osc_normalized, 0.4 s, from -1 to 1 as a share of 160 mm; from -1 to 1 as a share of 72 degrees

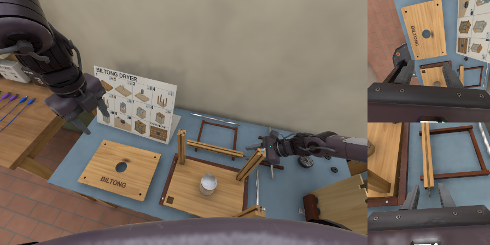R 430 -317 59, 23 67 -71, 95 -32 -1, 39. L 415 218 373, -1 0 -100, 82 -57 -1, 59. Base. Head -4 54. Camera 128 -7 742, 58 -4 -81, -7 -100 0

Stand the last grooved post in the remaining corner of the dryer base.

[0.052, 0.146, -0.146, 0.000, 0.000, 0.000, 0.30, 0.001, 0.002, -0.001, 0.000, 0.000, 0.000, -0.06, 0.000, 0.000, 0.000, 0.000, 0.000]
